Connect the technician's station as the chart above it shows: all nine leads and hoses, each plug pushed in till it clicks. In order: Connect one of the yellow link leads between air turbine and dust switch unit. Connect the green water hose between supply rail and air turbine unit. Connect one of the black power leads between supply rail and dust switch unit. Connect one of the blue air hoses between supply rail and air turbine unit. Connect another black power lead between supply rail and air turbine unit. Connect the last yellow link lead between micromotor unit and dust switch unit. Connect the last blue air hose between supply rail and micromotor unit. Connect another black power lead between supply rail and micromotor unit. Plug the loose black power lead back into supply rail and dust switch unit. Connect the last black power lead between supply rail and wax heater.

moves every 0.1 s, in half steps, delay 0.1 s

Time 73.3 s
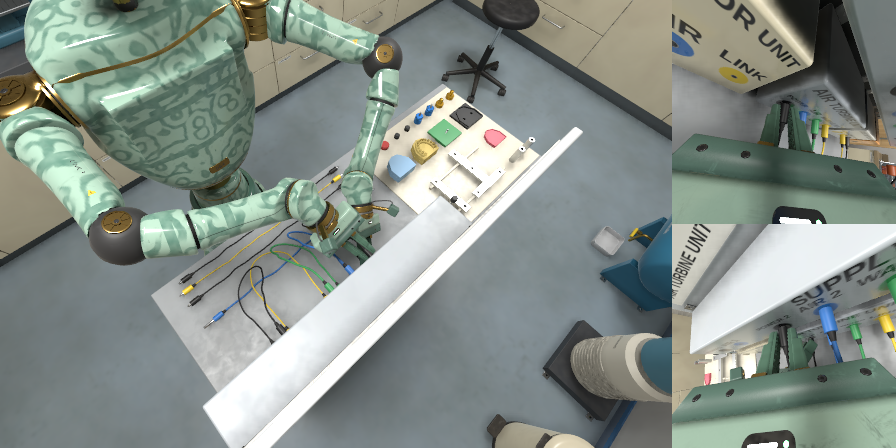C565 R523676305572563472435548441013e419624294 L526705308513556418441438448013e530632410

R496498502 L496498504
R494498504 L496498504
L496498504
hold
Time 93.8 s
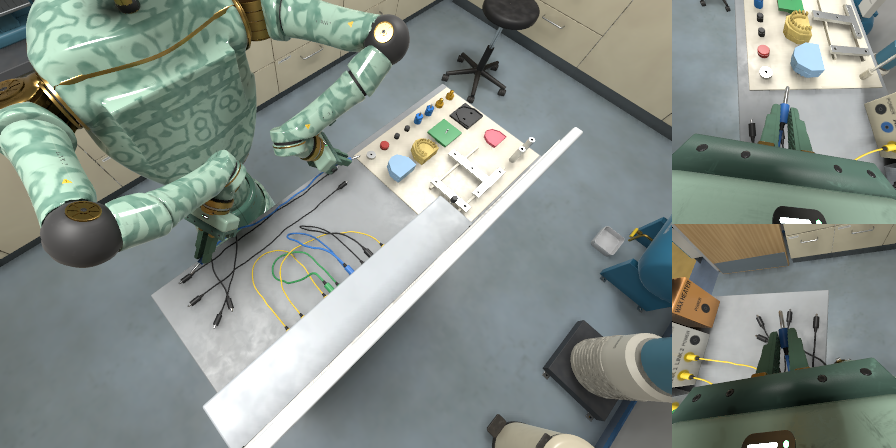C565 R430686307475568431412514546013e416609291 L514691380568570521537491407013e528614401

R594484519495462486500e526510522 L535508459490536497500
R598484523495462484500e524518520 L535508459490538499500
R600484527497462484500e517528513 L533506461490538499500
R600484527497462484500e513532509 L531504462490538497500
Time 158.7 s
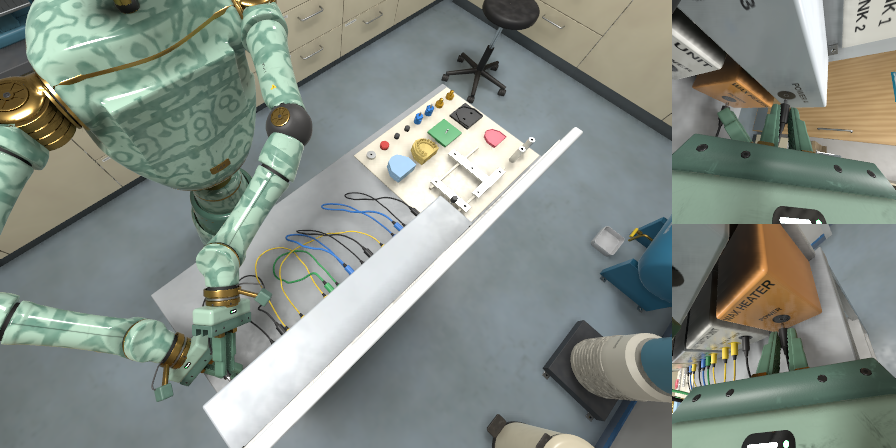C565 R451706244576558472438553442012e353630274 L451675245504538408457417464013e478630357

R519498481 L517500481
R518500479 L519500481
R517500483 L515500483
R509500491 L511500489
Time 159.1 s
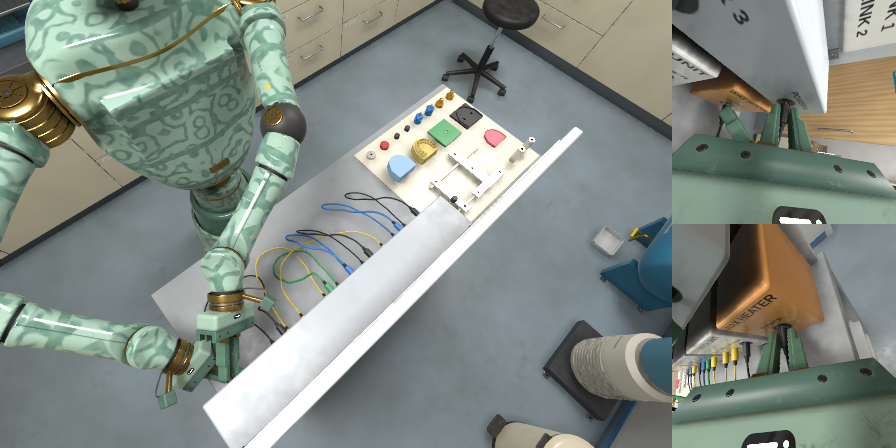C565 R452705242576559473438553442012e356630274 L453675243503539408458417463013e476630356

R498500502 L498500502e508510503
R496500504 L494500506
R496498504
hold
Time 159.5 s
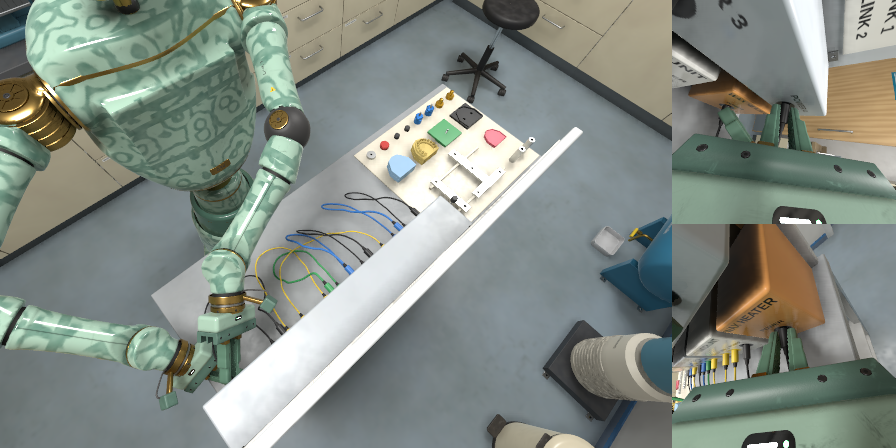C565 R452706242576558472438553442012e355630274 L453675243504538408457417464013e478631357

R498498504
hold
L498498502500500500500
hold
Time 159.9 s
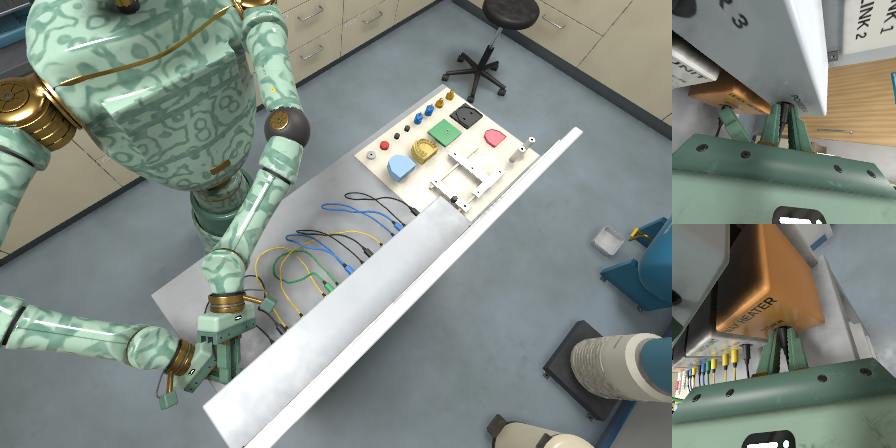C565 R452706242576558472438553442012e355630274 L453675243504538408457417464013e478632357

hold
hold
R496498506502500500513 L498498502500500500512
hold
R496498504
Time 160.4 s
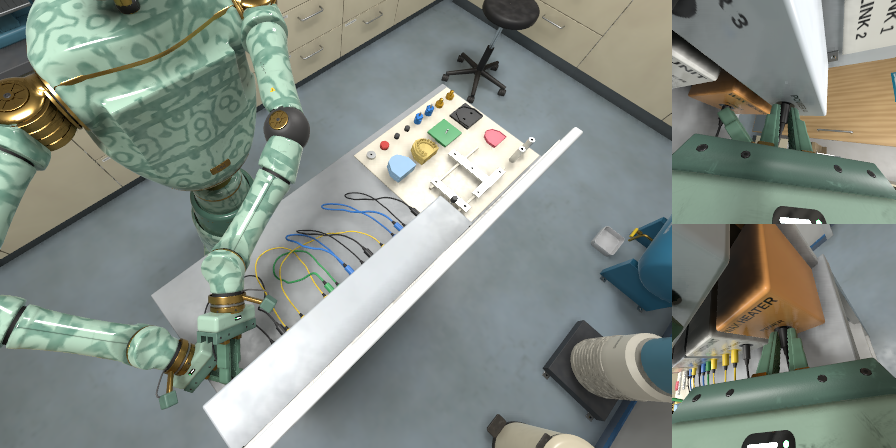C565 R452706242576559473438554443025e355630274 L453675243504538408457417464025e477631357

hold
R498498500 L500498506
R490492503 L499494516
R477482510 L496488528
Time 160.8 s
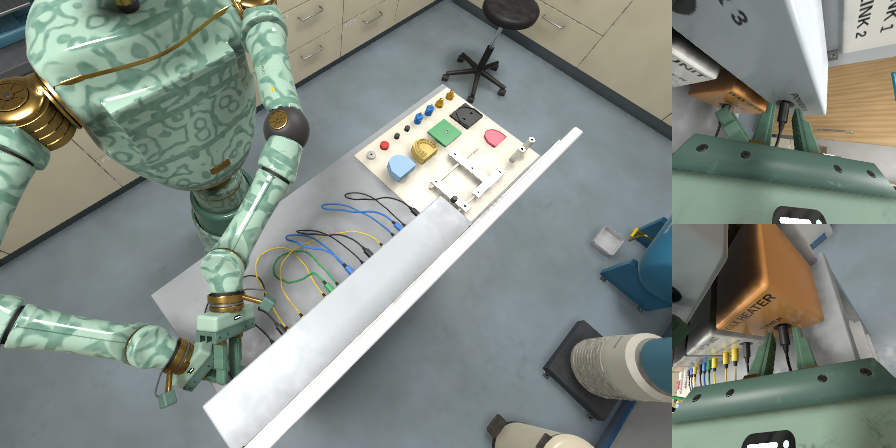C565 R451705243576559473438554443025e354630274 L453675243504538408457417464025e479631357

R461470517 L491478545
R446460524498502500500 L484472559502498500500
R434448529496506502500 L479470568504494496500
R426438530496510504500e425448522 L475472572507490491500
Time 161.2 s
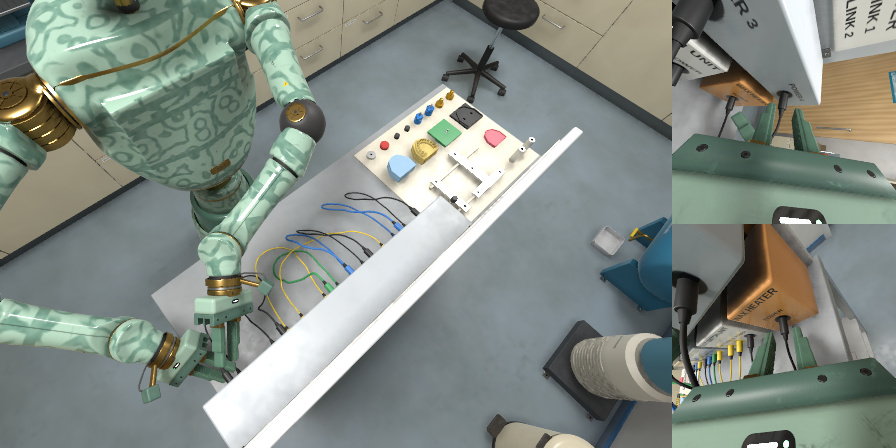C565 R442699246576558471437553443025e342622276 L451671253505539408457418463025e489627360

R420432524494516506500e412458533 L478472576511486487500e512466503
R421430520493520509500e407480543 L482472576515482485500e500462498
R425430520493524513500e411502547 L485470573519476483500e490462495
R429434519493526515500e423516548 L487470573523474482500e475464488
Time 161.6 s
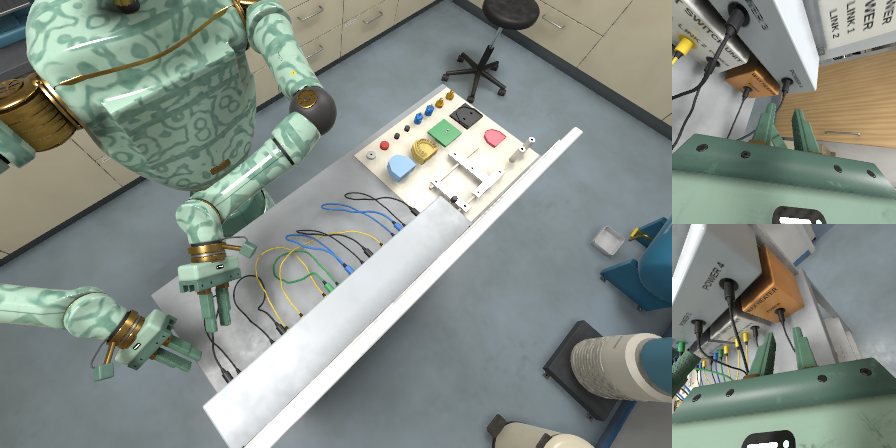C565 R427685251569560459428547449025e324618284 L447665269519545413455425452025e490620360

R431436517493528517500e435520545 L489470573525472482500e469462486
R433438513493526515500 L491470569525474484500
R445448510495522512500 L492476559521478486500
R462462507495516510500 L495482540515484491500
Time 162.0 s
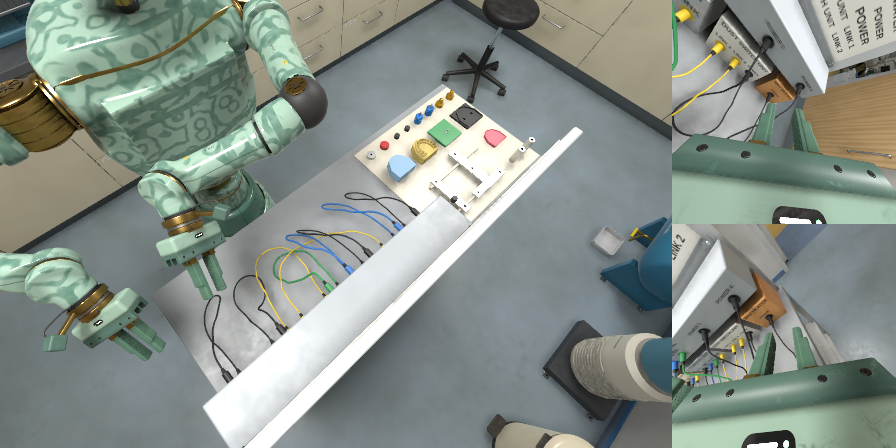C565 R413672255554564445416538461025e313621293 L445659283539555426458439433025e484613358

R480480503496510506500 L498492522508490495500
hold
L498498502502498500500
R500498500
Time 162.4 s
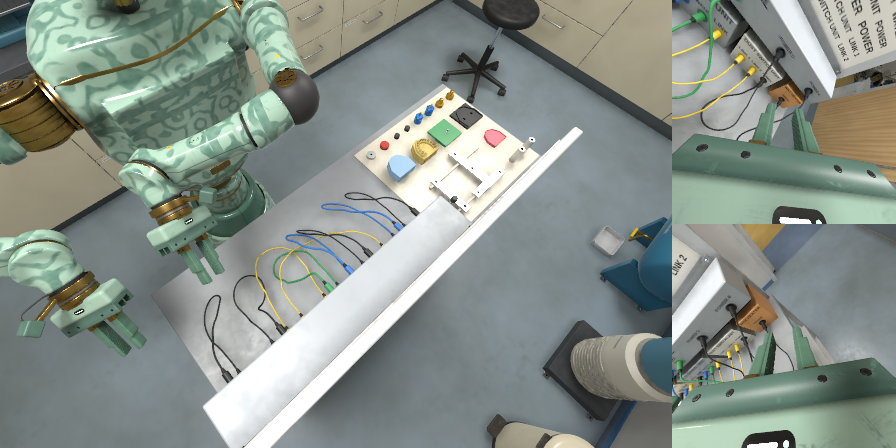C565 R409668256548565441412534466025e312621293 L444658287545557431460444428025e482611358

hold
hold
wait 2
R500500500 L502500500
hold
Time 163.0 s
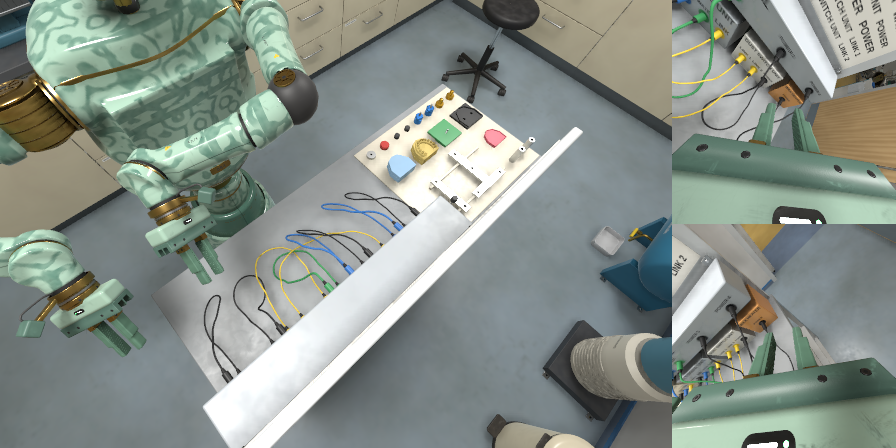C565 R409668256548565441412534466025e312621293 L444658287545558432460444427025e482611358

R502498500
hold
R500498500
hold
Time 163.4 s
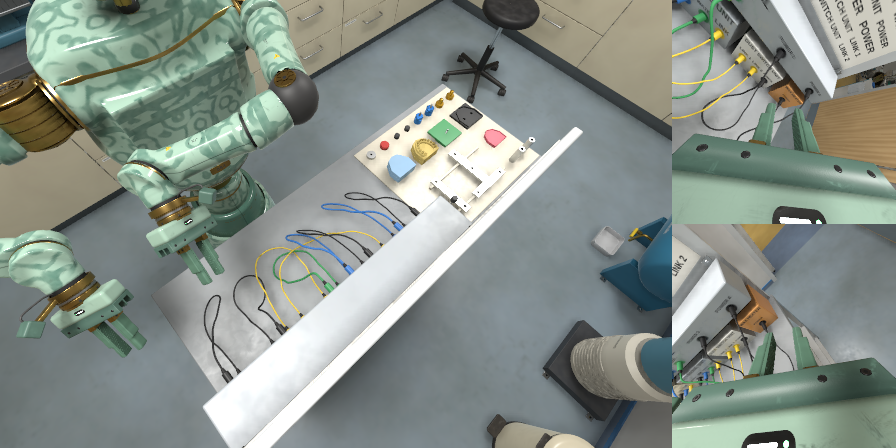C565 R409668255548565441412534466025e312621293 L444658287545558432460444427025e482611358

hold
hold
hold
hold
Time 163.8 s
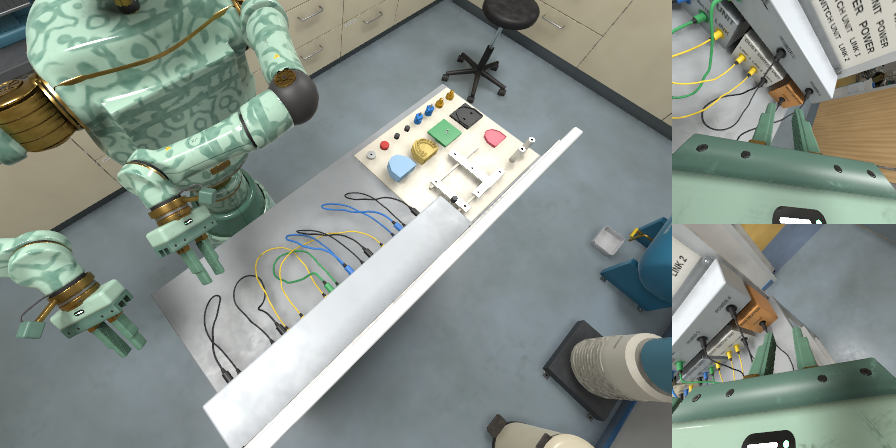C565 R409668255548565441412534466025e312621293 L444658287545558432460444427025e482611358

hold
hold
hold
hold
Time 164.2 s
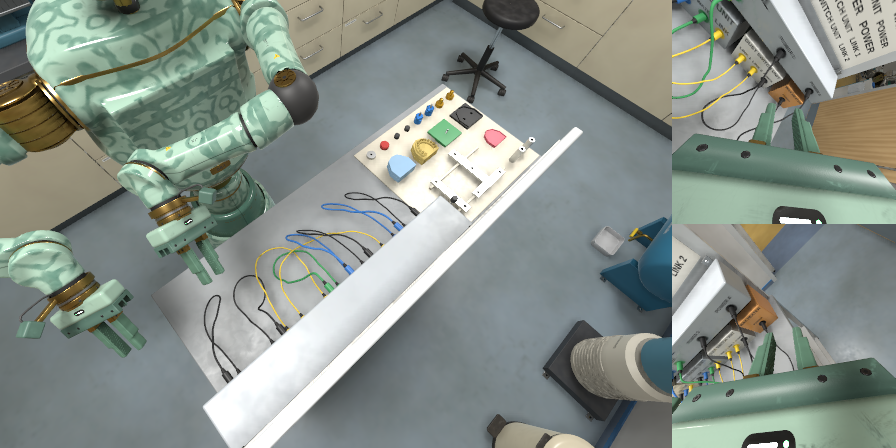C565 R409668255548565441412534466025e312621293 L444658287545558432460444427025e482611358

done
